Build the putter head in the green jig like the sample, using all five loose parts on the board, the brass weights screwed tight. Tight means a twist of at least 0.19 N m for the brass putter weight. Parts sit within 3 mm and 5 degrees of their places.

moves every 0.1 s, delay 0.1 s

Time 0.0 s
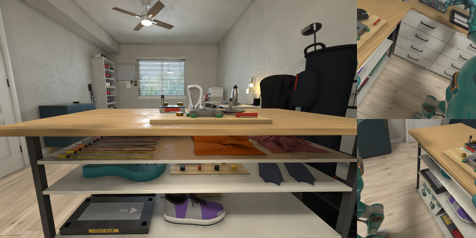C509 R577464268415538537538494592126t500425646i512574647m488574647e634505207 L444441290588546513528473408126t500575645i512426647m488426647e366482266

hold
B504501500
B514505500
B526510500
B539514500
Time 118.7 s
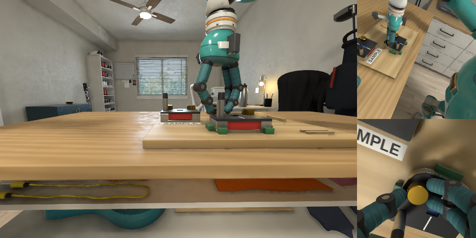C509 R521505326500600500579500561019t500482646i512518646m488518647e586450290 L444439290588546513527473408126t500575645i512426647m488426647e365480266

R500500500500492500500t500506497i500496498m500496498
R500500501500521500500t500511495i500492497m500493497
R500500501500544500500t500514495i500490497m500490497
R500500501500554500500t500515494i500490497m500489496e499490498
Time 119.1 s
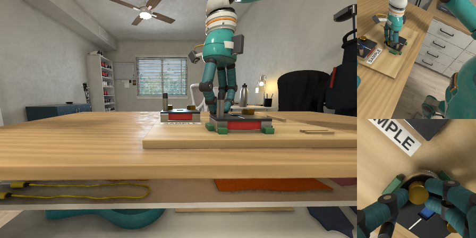C509 R521505326500600500576500565017t500483644i512517645m488517646e586450291 L444439290588546513527473408126t500575645i512426647m488426647e365480266

R500499501500556500500t500513494i500492497
R500499501501555500500t500514494i500491497
R500500501501555500500
R501499501500555500500t500513495
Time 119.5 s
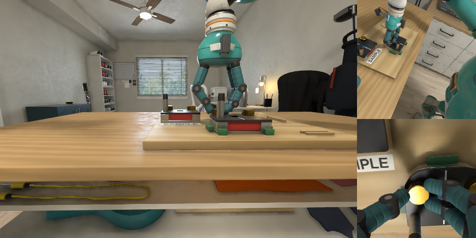C510 R521508328500600500599500489015t500484644i512516646m488516646e586450291 L444442291588546512527473408126t500575645i512426647m488426647e366483267

R501499500500552500500t500510496i500493498m500492497
R501500500500533500500t500503499i500498499m500497499
R501500500500512500500t500499500i500501500m500501500
Rt500498500i500502500m500502500
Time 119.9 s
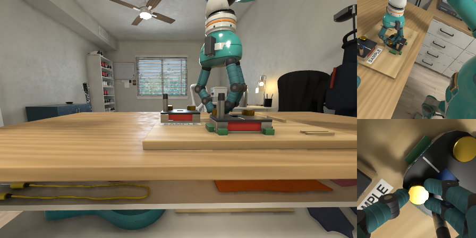C510 R521508328500600500569500428016t500483645i512516646m488516646e586448290 L444442291588546512527473408126t500575645i512426647m488426647e366483267

Rt500498500i500503500m500503500
R500500500i500503500
Ri500501500m500502500
R499500500500496500500
R499500499500477500500
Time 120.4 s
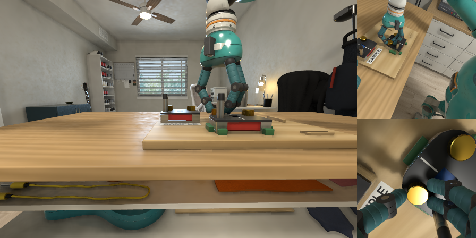C510 R521508328500600500568500427022t500480645i512520646m488519646e586448290 L444442291588546512527473408126t500575645i512426647m488426647e366483267

R500500499500456500500t500498500i500501500m500501500e502503500
R500500499500447500500
R500500499500445500500t500498500m500501500
R500500499500445500500i500501501m500501501
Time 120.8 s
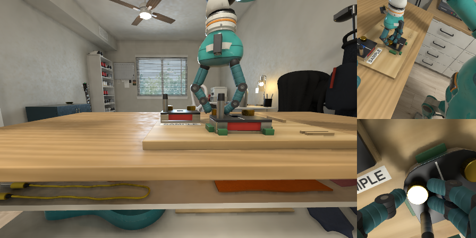C510 R521508328500600501596500473024t500479645i512520646m488520646e586449290 L444442291588546512527473408126t500575645i512426647m488426647e366483267

R500500500500445500500t500503501i500498501m500497501
R500500500499444500500i500497501e500504501
R500500499499448500500t500504500i500495500m500495500
R500500499500468500500t500503499i500497499m500497499
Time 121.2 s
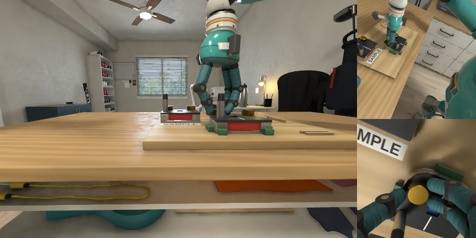C510 R521508327500600500585500553022t500480646i512519647m488519647e587453291 L444442291588546512527473408126t500575645i512426647m488426647e366483267

R500501500500492500500t500508497i500494498m500494498
R500500501500521500500t500511496i500491497m500491497
R500500501500543500500t500511496
R500500501501553500500
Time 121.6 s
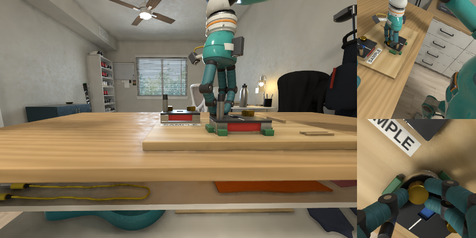C510 R521508327500600500582500558016t500483645i512516646m488516646e587453291 L444442291588546512527473408126t500575645i512426647m488426647e366483267

R500500501501556500500e499491498
R500500501500556500500
R500499501500556500500t500509497i500494498m500493498
R500499501500555500500
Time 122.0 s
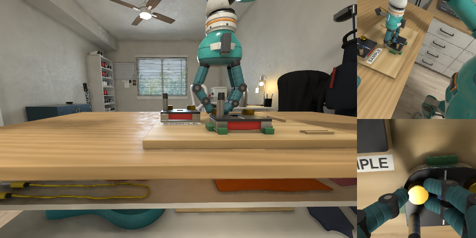C510 R521508328500600500599500489016t500483645i512516646m488516646e586450291 L444442291588546512527473408126t500575645i512426647m488426647e366482267

R500500500500551500500t500507498i500496499m500495499
R500500500500533500500t500502499i500498499m500498499
R500500500500509500500t500499500i500501500m500501500
R500500500500479500500t500498500i500502500m500502500e499498500
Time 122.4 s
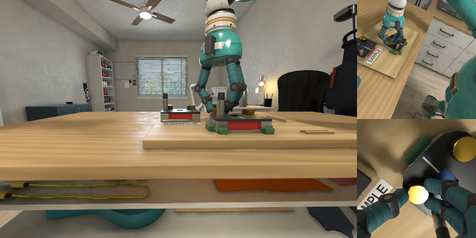C510 R521507328500600500569500428017t500483645i512517646m488516647e586448290 L444441291588546512527473408126t500575645i512426647m488426647e366482267

R500500499500456500500t500497500i500503500m500503500
R500500499500446500500t500497500i500503500m500504500
R500500499500444500500
R500500499500445500500t500498500i500502500
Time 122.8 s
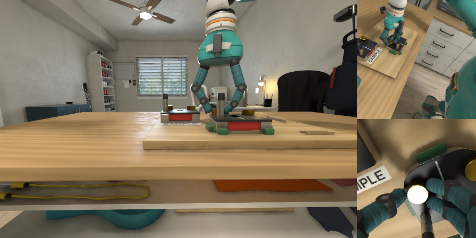C510 R521508328500600500596500473023t500479645i512520646m488519647e586449290 L444442291588546512527473408126t500575645i512426647m488426647e366483267

R500500499500445500500t500504500i500496500m500495500
R500500500500444500500t500505500m500495500
R500500500499448500500i500495500e499502501
R500500500500468500500t500504499i500497499m500497499
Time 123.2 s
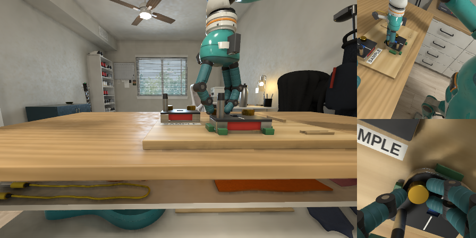C510 R521508327500600501585500553020t500481646i512518647m488518647e587453291 L444442291588546512527473408126t500575645i512426647m488426647e366483267

R500500500500492500500t500510496i500493497m500493497
R500501500500521500500t500513494i500491496m500490496
R500500500500544500500t500510495i500493497m500492497
R500499500500553500500t500507498i500495499m500494498
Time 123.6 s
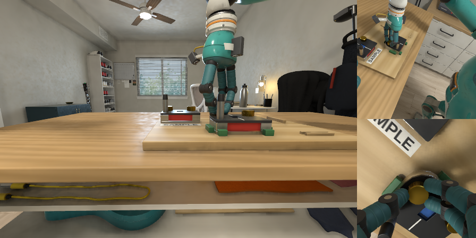C510 R521508327500600500576500565016t500483645i512516646m488516646e587453291 L444442291588546512527473408126t500575645i512426647m488426647e366483267

R500499501500555500500t500508498i500494499m500493498
R500500501500556500500
R500500500500556500500t500510496m500492498e498490498
R500500500500556500500i500493498
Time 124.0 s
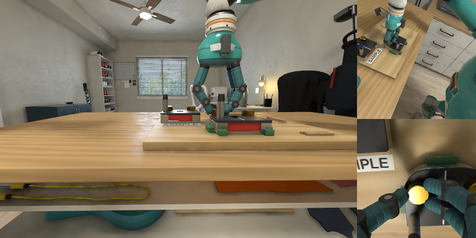C510 R521508328500600500599500489016t500483645i512516646m488516646e586451291 L444442291588546512527473408126t500575645i512426647m488426647e366483267

R500500500500552500500t500507497i500495498m500494498
R501500500500532500500t500502499i500498499m500498499
R500500500500508500500t500499500i500501500m500501500
R500500500500479500500t500498500i500503500m500503500
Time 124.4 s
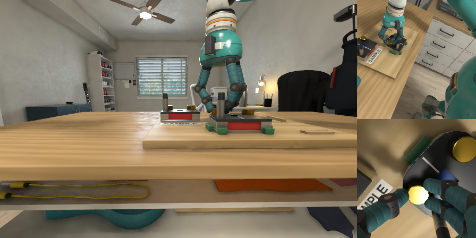C510 R521507328500600500570500428016t500483645i512516646m488516646e586448290 L444442291588546512527473408126t500575645i512426647m488426647e366482267

R500500499500456500500t500497500i500504500m500504500
R500500499500447500500t500496500i500504500m500504500
R499500499500445500500e499505502
R500500499500444500500
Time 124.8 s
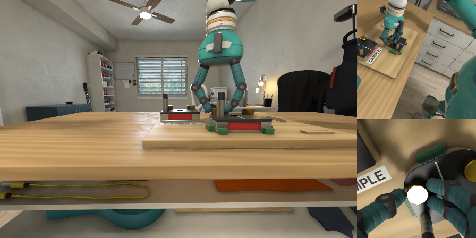C510 R521507328500600500596500473024t500479645i512520646m488520646e586450291 L444442291588546512527473408126t500575645i512426647m488426647e366482267

R500500500500444500500t500504500i500496500m500496500
R501500500500445500500m500495500
R501500499500449500500t500505500i500495500m500495500
R500500499500468500500t500502500i500499500m500499500
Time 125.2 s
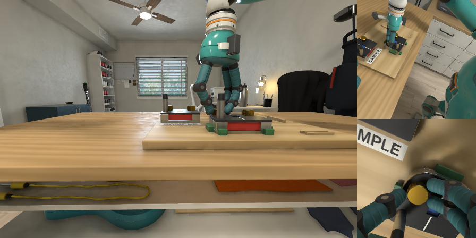C510 R521508327500600500585500553021t500480645i512519646m488519647e587453291 L444442291588546512527473408126t500575645i512426647m488426647e366483267

R500500500500491500500t500508497i500495498m500495498
R500500501500521500500t500513494i500490496m500491496e499494499
R500500501500544500500
R500499501500554500500t500512495i500490497m500490497
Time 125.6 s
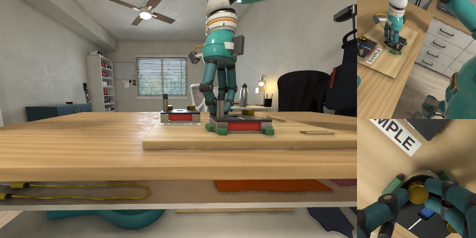C510 R521508327500600500582500558016t500483645i512516646m488516646e587452291 L444442291588546512527473408126t500575645i512426647m488426647e366483267

R500499501500555500500
R500500501501556500500t500513495i500490497
R500500501501556500500e499491498
R500499501500556500500
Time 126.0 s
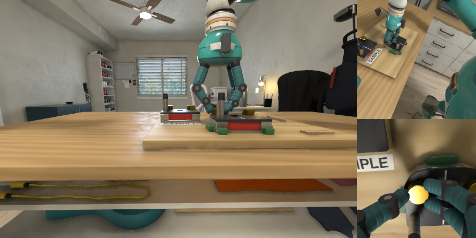C510 R521508328500600500599500489015t500483645i512516646m488516646e586451291 L444442291588546512527473408126t500575645i512426647m488426647e366482267

R501499500500552500500t500509497i500493498m500493498
R501500500500532500500t500503499i500498499m500498499
R500500500500508500500t500499500i500501500m500501500
R500500500500479500500t500498500i500502500m500502500
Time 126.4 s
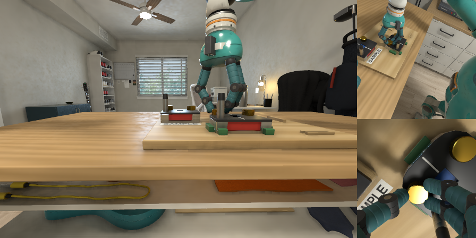C510 R521508328500600500569500428016t500483645i512516646m488516646e586448290 L444442291588546512527473408126t500575645i512426647m488426647e366483267

R500500499500456500500t500497500i500503500m500503500
R499500499500446500500i500503500m500503500e501505501
R499500499500445500500t500499499
R500500499500444500500t500499500i500502500m500502500
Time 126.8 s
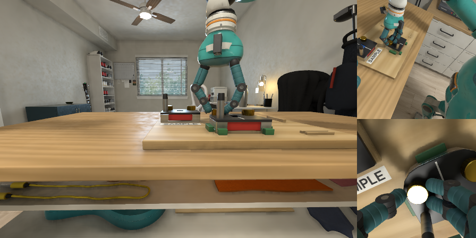C510 R521508328500600500596500473022t500480645i512519646m488519646e586450291 L444442291588546512527473408126t500575645i512426647m488426647e366483267

R501500499500444500500t500503500i500496500m500496500
R500500499499444500500t500503501
R500500500499448500500t500504500e501503500
R500500500500468500500t500503499i500498499m500498499
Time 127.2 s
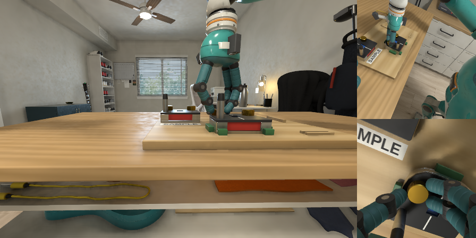C510 R521508327500600500584500554020t500481645i512518646m488517646e587453291 L444442291588546512527473408126t500575645i512426647m488426647e366483267

R500500500500492500500t500509496i500493497m500493497
R500500500500521500500t500511495i500491497m500491497
R500500501500544500500t500508497i500494498m500494498
R500499501501554500500t500509497i500493498m500492498
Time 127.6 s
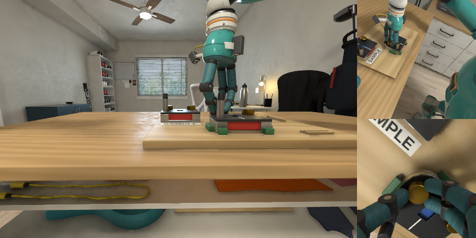C510 R521508327500600500576500565016t500483644i512516646m488516646e587453291 L444442291588546512527473408126t500575645i512426647m488426647e366482267

R500499501501556500500t500510497i500492498
R500500501500555500500t500511496m500491497e499491498
R500500501500555500500t500513495i500491497m500490496
R500500501500556500500t500512495
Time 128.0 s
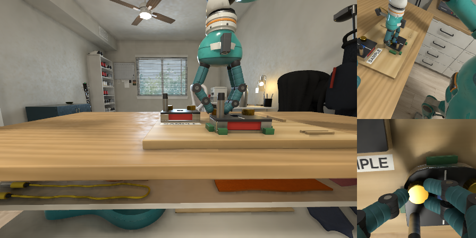C510 R521508328500600500599500489016t500483645i512516646m488516646e586450291 L444442291588546512527473408126t500575645i512426647m488426647e366482267

R500500501500552500500t500509497i500494498m500493498
R501499500500533500500t500503499i500498499m500498499
R500499500500512500500t500499500i500501500m500501500
R500500500t500498500i500502500m500502500
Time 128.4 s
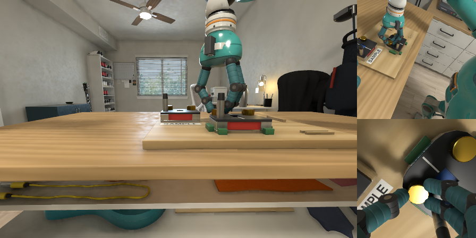C510 R521508328500600500569500428016t500483645i512516646m488516646e586448290 L444442291588546512527473408126t500575645i512426647m488426647e366483267

Rt500497500i500503500m500503500
Rt500497500i500503500m500503500
hold
R500500500500496500500i500502500m500502500
R500500500500477500500t500499500i500502500m500502500
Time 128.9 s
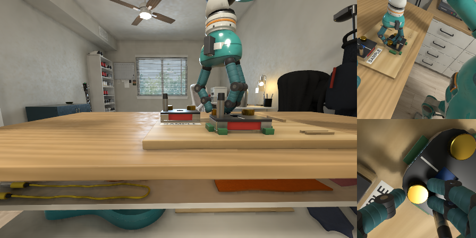C510 R521508328500600500568500427024t500479645i512520646m488520646e586448290 L444442291588546512527473408126t500575645i512426647m488426647e366483267

R500500499500456500500t500499500
R500500499500447500500t500499500e500503501
R500500499500445500500
R500500499500444500500t500499500
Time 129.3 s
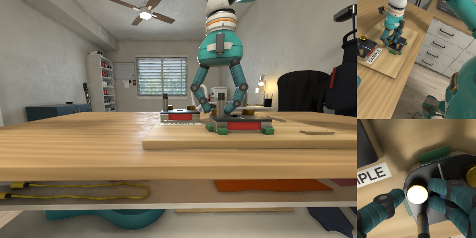C510 R521507328500600500598500483027t500478645i512522646m488522646e586450291 L444442291588546512527473408126t500575645i512426647m488426647e366483267

R500501499500444500500t500504500i500496500m500496500
R500500500500444500500
R500500500499449500500t500504500i500496500m500496500
R500500500500468500500t500501500i500499500m500499500
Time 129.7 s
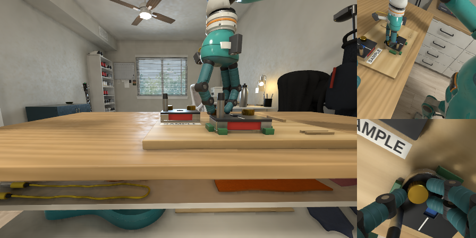C510 R521507327500600500573500568020t500481645i512518646m488518646e587454291 L444442291588546512527473408126t500575645i512426647m488426647e366483267

R500500500500492500500t500506498i500496499m500496499
R500500500500521500500t500512495i500491497m500491497e501494498
R500500500500544500500t500517493i500487495m500487495
R500500501500554500500t500515494
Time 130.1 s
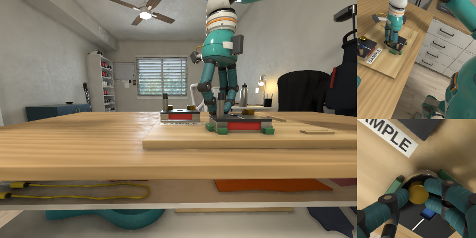C510 R521508327500600500587500549015t500484644i512516646m488516646e587452291 L444442291588546512527473408126t500575645i512426647m488426647e366482267

R500499501500555500500i500489496m500488496
R500499501500555500500m500489496
R500500501500552500500t500510496i500492497m500492497e499491498
R500499500500533500500t500504499i500497499m500497499
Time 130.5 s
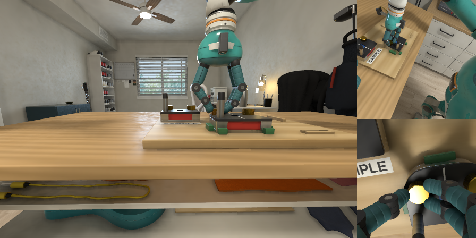C510 R521508328500600500598500479015t500484644i512516646m488516646e586451291 L444441291588546512527473408126t500575645i512426647m488426647e366482267

R500499500500508500500t500499500i500501500m500501500
R500500499500481500500t500498500i500502500m500502500
R500500498500460500500t500497500i500503500m500503500
R500500498500450500500
